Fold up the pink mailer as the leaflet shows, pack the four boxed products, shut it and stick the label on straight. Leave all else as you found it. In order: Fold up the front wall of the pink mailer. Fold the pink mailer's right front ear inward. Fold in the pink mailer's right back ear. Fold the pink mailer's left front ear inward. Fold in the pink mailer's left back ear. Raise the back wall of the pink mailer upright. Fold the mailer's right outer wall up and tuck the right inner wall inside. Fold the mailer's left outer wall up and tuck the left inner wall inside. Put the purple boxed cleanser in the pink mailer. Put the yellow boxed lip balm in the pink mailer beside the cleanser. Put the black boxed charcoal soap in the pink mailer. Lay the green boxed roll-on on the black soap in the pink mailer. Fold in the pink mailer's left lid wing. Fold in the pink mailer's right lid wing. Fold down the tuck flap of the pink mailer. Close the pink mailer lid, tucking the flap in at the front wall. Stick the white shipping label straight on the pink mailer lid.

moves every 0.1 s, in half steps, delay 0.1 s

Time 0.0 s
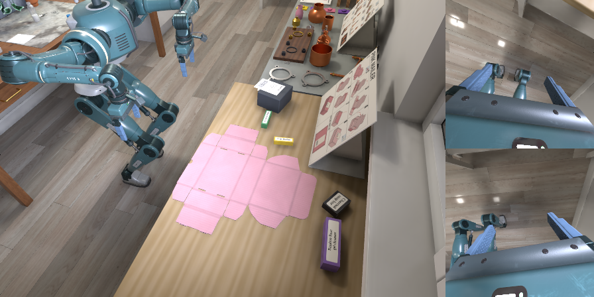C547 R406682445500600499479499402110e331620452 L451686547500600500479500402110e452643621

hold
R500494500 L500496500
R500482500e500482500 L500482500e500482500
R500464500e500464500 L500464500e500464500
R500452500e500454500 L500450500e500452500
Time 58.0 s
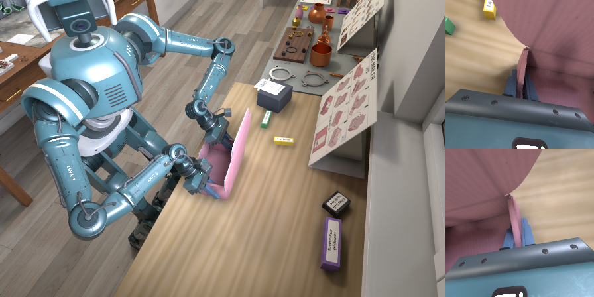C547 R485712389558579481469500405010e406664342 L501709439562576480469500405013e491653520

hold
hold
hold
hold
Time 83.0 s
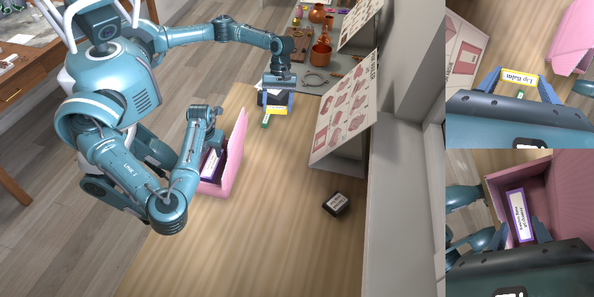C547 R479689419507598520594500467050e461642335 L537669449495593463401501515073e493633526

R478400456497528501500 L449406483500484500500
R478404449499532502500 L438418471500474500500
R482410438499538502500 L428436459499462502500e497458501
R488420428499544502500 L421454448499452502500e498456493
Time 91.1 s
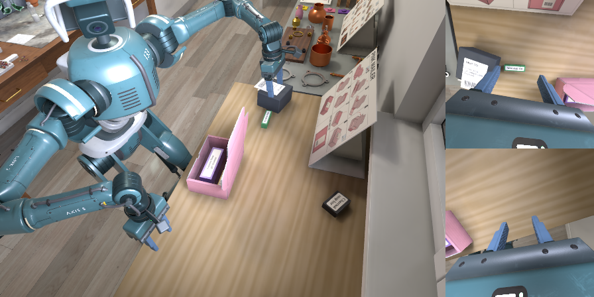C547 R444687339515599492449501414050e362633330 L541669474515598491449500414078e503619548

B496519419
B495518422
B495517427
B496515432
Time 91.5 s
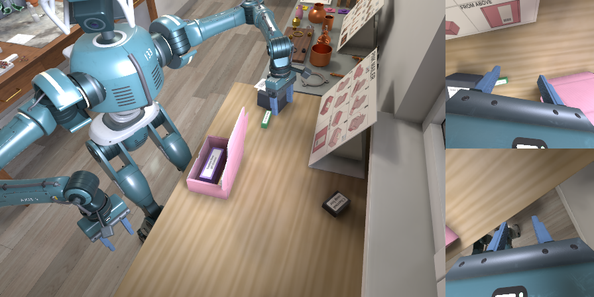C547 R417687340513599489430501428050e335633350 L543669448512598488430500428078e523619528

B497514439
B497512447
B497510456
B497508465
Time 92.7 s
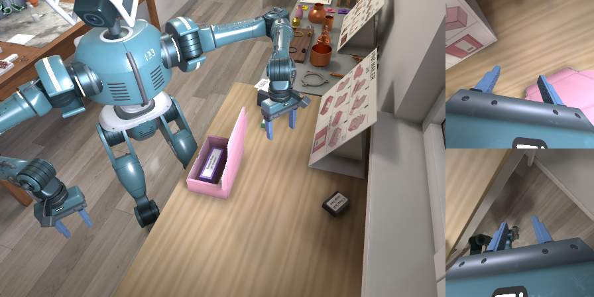C547 R388687348509599486414500449050e312633379 L537669420509598485414500449078e540619503

L555538448490496492500
L568548437486494491500
L568548436486494491500
L566546435486494491500
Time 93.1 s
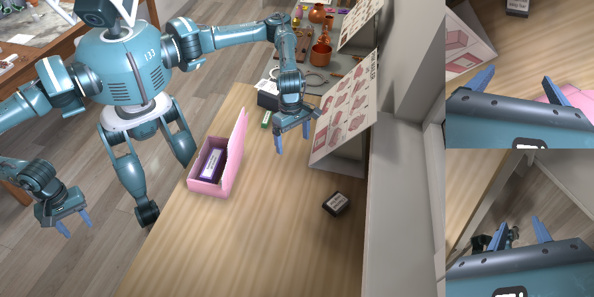C547 R388687348509599486414500449050e312633379 L548677410514597479416500446104e540620498

L566546435486494491500e499512455
L568546436484496490500e498510454
L568546436485496488500
L568546436485494488500
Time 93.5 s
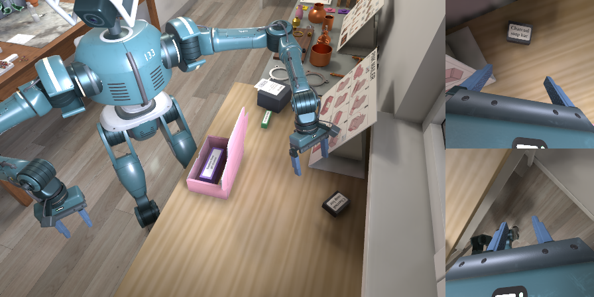C547 R388687348509599486414500449050e312633379 L562686396521593470418500443108e540623488

L566546435486494491500
L568546436486494491500
L562542440486496491500
L540528461490496492500
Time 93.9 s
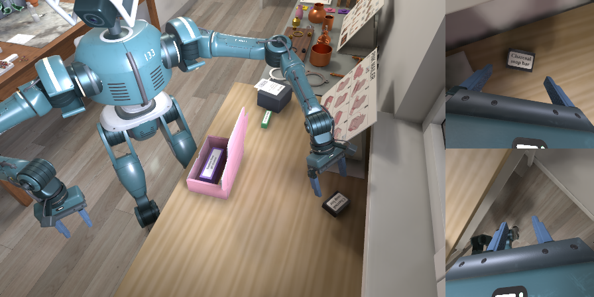C547 R388687348509599486414500449050e312633379 L576696383528589463421500439108e538630475

L514508484495498496500
L503498497
hold
L503506497500500500496
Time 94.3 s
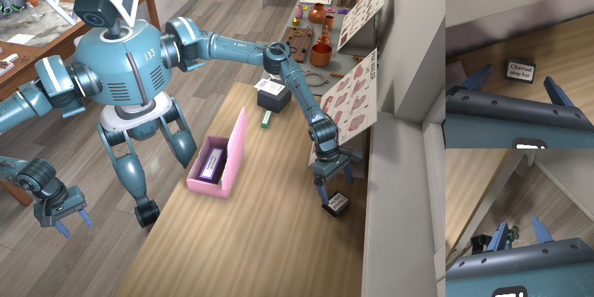C547 R388687348509599486414500449050e312633379 L580698380531587461421500438108e537633470

L507530488500498500500
L510556478500496500496
L508564479
L505554487498498499496
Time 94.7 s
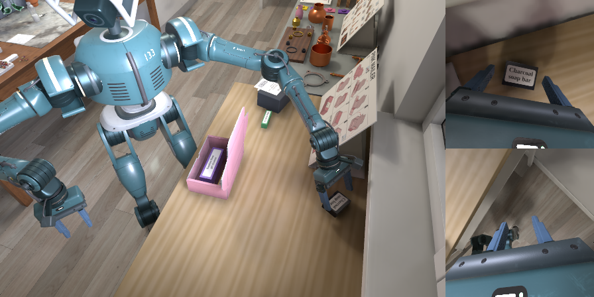C547 R388687348509599486414500449050e312633379 L581706377531587462423500437100e535637465

L502530494
L501512498500500500496
Le498492493
L499500502500500500496
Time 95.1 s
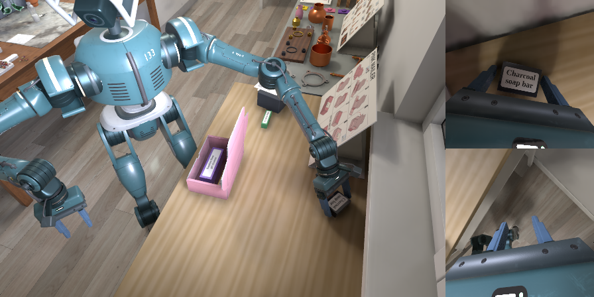C547 R388687348509599486414500449050e312633379 L582712376531587461423500436092e532642462

hold
L500500500500500500496
hold
L500500500500500500496
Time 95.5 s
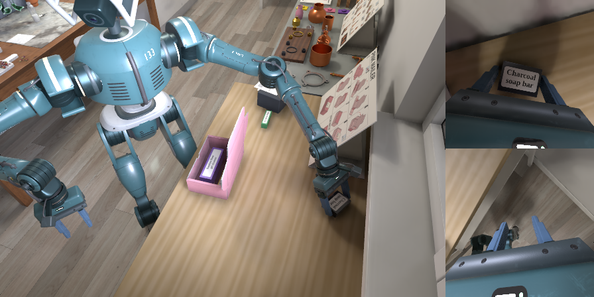C547 R388687348509599486414500449050e312633379 L582712376532587461423500436084e532640461

hold
L500500500500500500496
hold
L500500500500500500496
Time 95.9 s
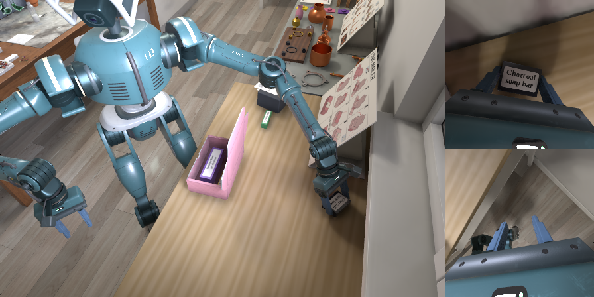C547 R388687348509599486414500449050e312633379 L582712376532587461423500436076e532641461

hold
L500500500500500500496
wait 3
L495468502
L485434507
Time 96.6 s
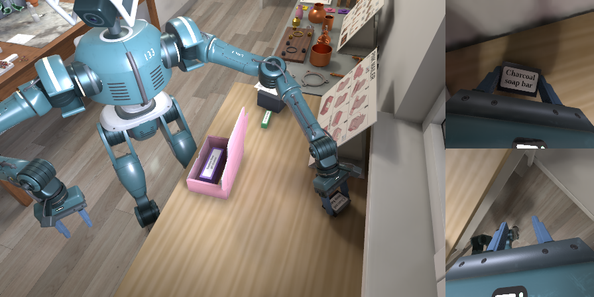C547 R388687348509599486414500449050e312632379 L581711376532587461423500436074e532641461

L463414519501496498500
L442420530502494501500
L432422535500492500500
L429422536500490500500
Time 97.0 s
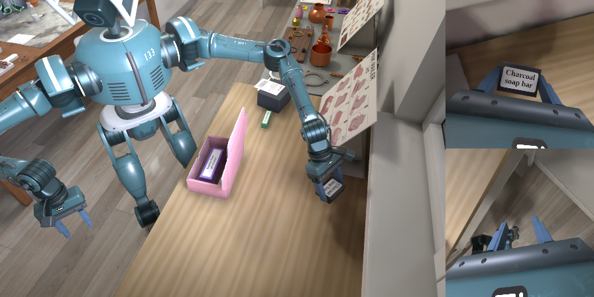C547 R388687348509599486414500449050e312632379 L573695380533587462425500434074e537631470

L427422537500490500500e509452546
L429422536501492503500
L429422536501492503500
L429424536500492500500
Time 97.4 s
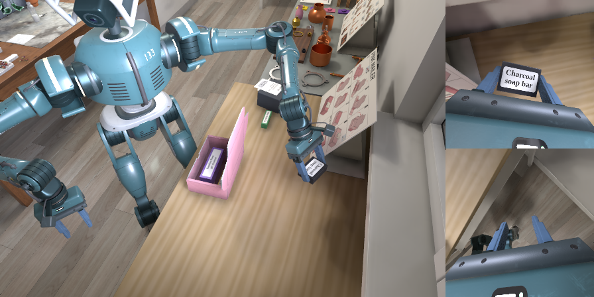C547 R388687348509599486414501449050e312633379 L558678388535586465429500430074e539621481

L427422535500492500500
L427422535502490501500
L427424535502490501500e494464511
L426426535500490500500e493462508
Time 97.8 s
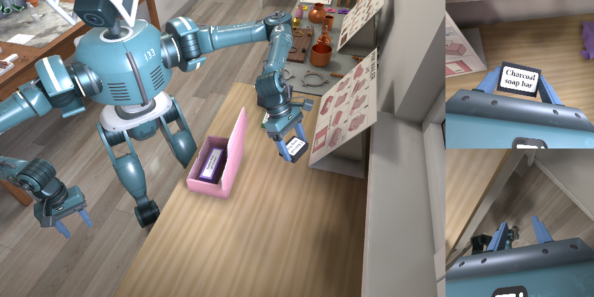C547 R388687348509599486414500449050e312633379 L545664395538586466433500426074e539615487

L422428533500490500500e490462498
L415434529501488503500e488462485
L408444524501486503500e484458473
L401452521500484500500
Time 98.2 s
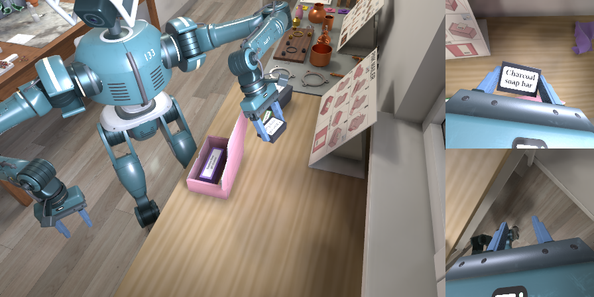C547 R388687348509599486414500449050e312633379 L528650402540586469439500421074e537607487

L396466517500482500500
L393474512502480501500
L392486510502478501500
L392498510500478500500e450456422
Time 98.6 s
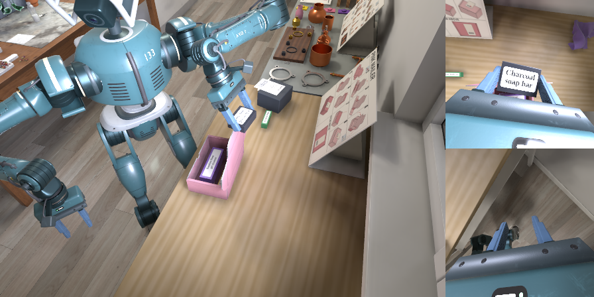C547 R388687348509599486414500449050e312633379 L504641406544586476451500413074e532598477

L402524517500478500500e453468430
L422552527499478502500e463488438
L458578534499484502500e487514459
L493594538501490503500e509534482
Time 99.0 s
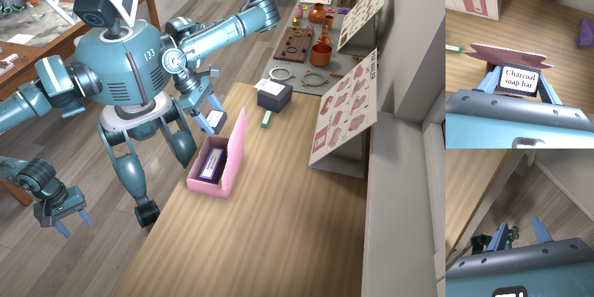C547 R388687348509599486414500449050e312633379 L487646410548586482464500407074e523592461

L518602538501494503500e523546500
L529600538
L533598538500498500500
L535598538
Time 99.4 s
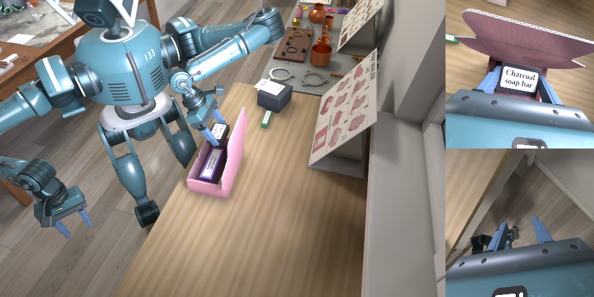C547 R388687348509599486414500449050e312633379 L489670418548587485469500405074e526600460

L534598536
L532592535500498500500e524552517
L520556522e513528511
L507520509
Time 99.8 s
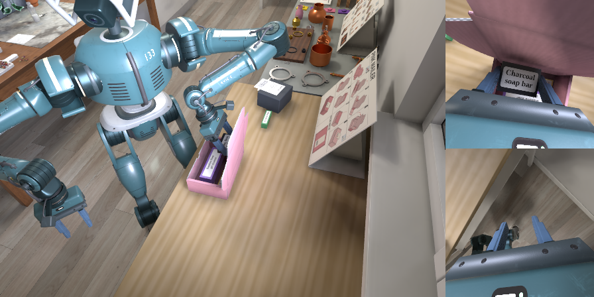C547 R388687348509599486414500449050e312633379 L497689425548586486471500404074e532613463

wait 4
L501498498
hold
hold
hold
